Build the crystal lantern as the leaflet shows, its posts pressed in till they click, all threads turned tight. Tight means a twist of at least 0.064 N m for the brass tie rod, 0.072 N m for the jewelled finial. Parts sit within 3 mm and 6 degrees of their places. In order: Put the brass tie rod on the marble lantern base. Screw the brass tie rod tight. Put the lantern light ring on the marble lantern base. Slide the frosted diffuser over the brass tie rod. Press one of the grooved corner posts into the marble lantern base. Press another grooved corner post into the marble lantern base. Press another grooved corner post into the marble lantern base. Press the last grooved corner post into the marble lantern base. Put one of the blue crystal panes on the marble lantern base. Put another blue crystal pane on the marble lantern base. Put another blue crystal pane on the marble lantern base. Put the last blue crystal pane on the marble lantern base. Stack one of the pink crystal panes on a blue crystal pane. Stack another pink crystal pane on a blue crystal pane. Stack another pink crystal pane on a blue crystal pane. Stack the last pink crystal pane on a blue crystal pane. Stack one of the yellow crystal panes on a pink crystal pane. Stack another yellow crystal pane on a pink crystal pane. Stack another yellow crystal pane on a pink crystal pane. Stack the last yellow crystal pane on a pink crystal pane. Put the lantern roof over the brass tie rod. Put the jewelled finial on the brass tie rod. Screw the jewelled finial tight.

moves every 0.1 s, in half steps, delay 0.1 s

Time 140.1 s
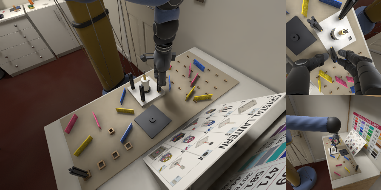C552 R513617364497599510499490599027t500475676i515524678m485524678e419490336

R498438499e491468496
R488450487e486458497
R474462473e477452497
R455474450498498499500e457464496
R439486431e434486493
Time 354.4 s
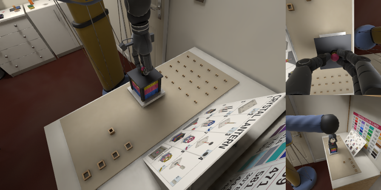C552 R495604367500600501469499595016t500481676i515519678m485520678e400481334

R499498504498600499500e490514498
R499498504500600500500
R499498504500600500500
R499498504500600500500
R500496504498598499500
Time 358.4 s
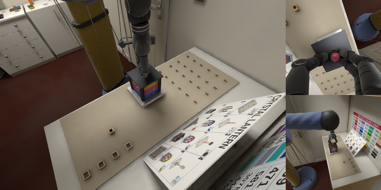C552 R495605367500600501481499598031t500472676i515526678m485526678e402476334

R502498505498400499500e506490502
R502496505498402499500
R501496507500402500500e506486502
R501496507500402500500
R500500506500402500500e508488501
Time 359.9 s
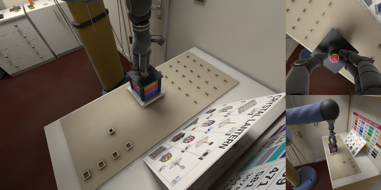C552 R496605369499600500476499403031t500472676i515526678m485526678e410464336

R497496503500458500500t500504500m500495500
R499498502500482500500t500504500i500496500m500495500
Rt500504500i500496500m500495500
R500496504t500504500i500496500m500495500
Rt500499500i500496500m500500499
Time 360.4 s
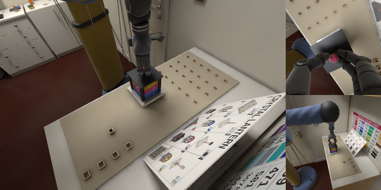C552 R495605369499600500501500400019t500478676i515520678m485519679e408466336

Ri500496500m500500499
R501498503500516500500t500501500i500501500m500497499
R501496503500544500500t500507499i500498499m500493499
R501496503498570499500t500510497i500495498m500491498
R501498503498588499500t500510497i500493498m500490497
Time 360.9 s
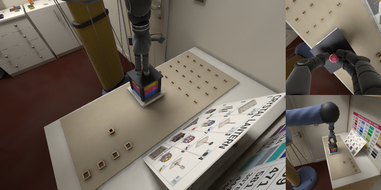C552 R496605369499600500481500402017t500479677i515518678m485519679e408467336

R501498503500596500500t500511496i500493498m500489496e494518498
R502498501500598500500t500511496
R504498501500598500500m500489496
R502496501500600500500e490518498
R502496501498598499500
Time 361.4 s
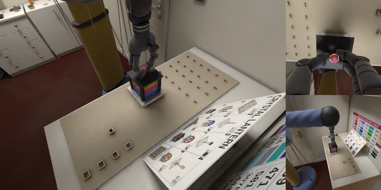C552 R496605368499600500412499452015t500480676i515517677m485518679e406472335

R502496501498598499500
R502496501500598500500e494516498
R502498501500598500500
R502498501498600499500
R499496502498598499500m500487495e494508500
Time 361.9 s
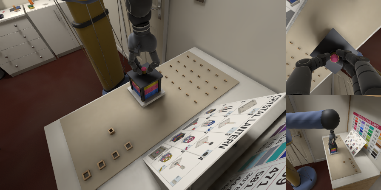C552 R496605368499600500408499540015t500481676i515517678m485519679e404475335

R499496502500592500500e496496500
R501496503500592500500
R502496501498594499500
R499496502498598499500e492514499
R499496502498600499500
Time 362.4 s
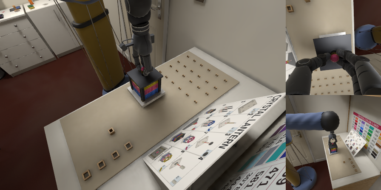C552 R495605367499600500471500596015t500481676i515517678m485519678e403477334

R501496503500598500500
R501496503500598500500e490516498
R501496503498598499500
R501496503498600499500e494512500
R501496503500600500500
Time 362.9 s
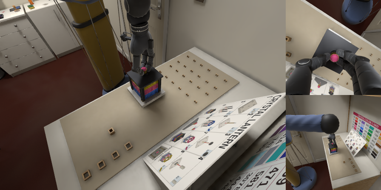C552 R494605368499600500557501582015t500481676i515517678m485518678e401481334

R501496503500600500500
R501496503498600499500e494512500
R501496503498598499500
R501496503498598499500
R501496503500600500500
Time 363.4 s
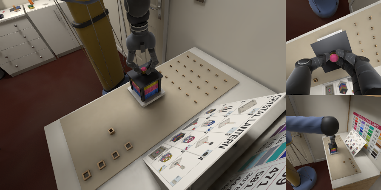C552 R494605368500600500600500505015t500480677i515516677m485518678e400484334

R501496503500600500500
R501496503499598502500e500502500
R501496503497582501500
R501496503498560499500
R499496502500534500500
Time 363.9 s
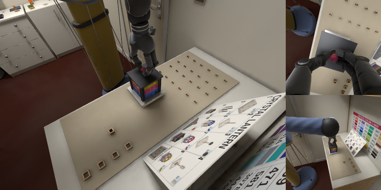C552 R495605369499600500571500430015t500479677i515516677m485518678e400486334

R499496502500512500500
hold
hold
Rt500507498i500497499m500493498
Rt500501500i500499500m500499500
R499496502500496500500t500499500i500501500m500501500
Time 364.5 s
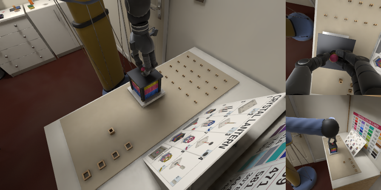C552 R495605369499600500564500423015t500479677i515516677m485518678e400487334

R499496502500490500500t500498500i500503500m500502500
R499498502500474500500t500497500i500504500m500504500
R499498502500454500500t500494499i500508500m500507499e498494499
R497498501500430500500i500507500
R497496501500412500500t500497500m500504500
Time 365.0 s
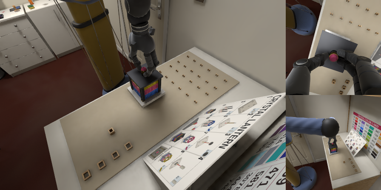C552 R495605368499600500581501442027t500474677i515522678m485523678e400486334

R497496501500404500500e496488499
R499496502500402500500t500501500
R501496503500402500500
R499500502500402500500e499494502
R500496500500400500500
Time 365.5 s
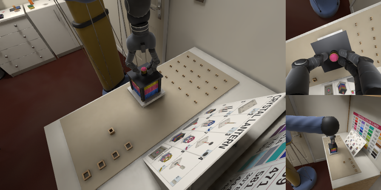C552 R495605368499600500597501525031t500472677i515525678m485526678e401484334

R500496500500400500500e500486500
R502494501500402500500
R504498501500402500500
R503500503500402500500e500496500
R503496503500402500500
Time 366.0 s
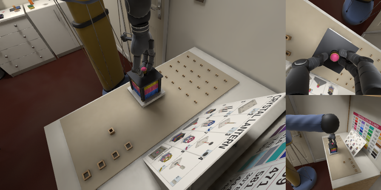C552 R495605367499600500540500592031t500473677i515526678m485526678e402480334

R500496504500400500500e502486501
R503494503500402500500
R503496503500402500500e506488500
R502498505500402500500
R500498504501402498500e504488501
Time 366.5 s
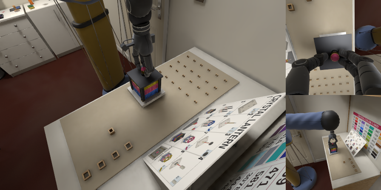C552 R496605367499600500452500588031t500473677i515526678m485526678e404477334

R500500504500400500500
R500496504500400500500
R500496506500402500500e506488502
R501496507501402498500
R500496506501402498500
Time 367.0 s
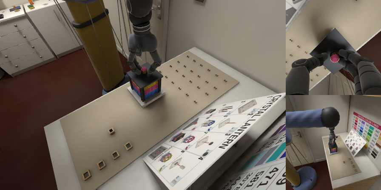C552 R496605368499600500401499516031t500473677i515526678m485526678e406473335

R500496506500402500500e506486502
R500496506500402500500
R498498506500402500500
R496498505500402500500e501486503
R497496503500402500500
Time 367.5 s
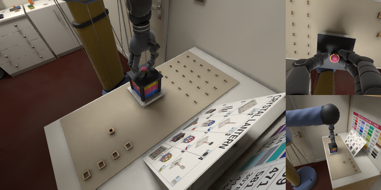C552 R496605368499600500426499433031t500473677i515526678m485526678e407469335

R499496504500402500500
R498496506500410500500t500505500i500496500m500495500
R498496506500428500500e489520496
R499496504500452500500t500505500m500495500
R497498501500478500500t500505500i500496500m500494500
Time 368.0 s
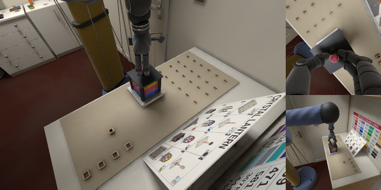C552 R495605369500600499494499400023t500477676i515522678m485522678e408467336

R499498502500494500500t500505500i500496500m500495500
Rt500499500m500494500
Rt500499500i500496501m500500499
Ri500496500m500500499
R500498504500512500500i500495500
R500498504500538500500t500503499i500499499m500496499
